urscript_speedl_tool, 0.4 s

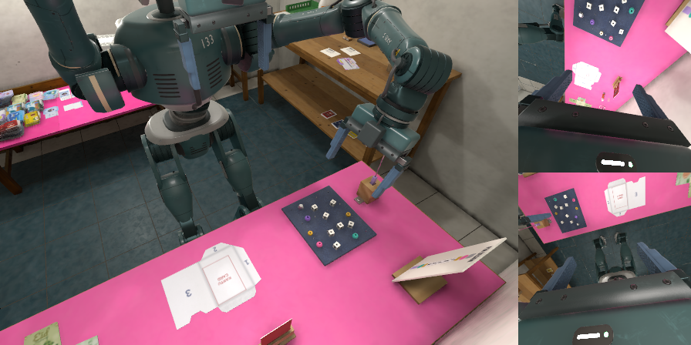R -51 214 428, 0 100 0, -88 0 -47, 110. L 178 410 385, -31 94 -12, 60 10 -80, 110. Base. Camera 702, -2 73 69, 100 3 0

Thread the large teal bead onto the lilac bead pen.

speedl(in_tool([0.000, 0.000, 0.000, 0.00, 0.00, 0.00]), a=5) # right
rq_move(0) # right
speedl(in_tool([0.070, 0.027, -0.087, -0.18, 0.64, 0.14]), a=5) # left
rq_move(0) # left
set_base([0.000, 0.000, 0.000])
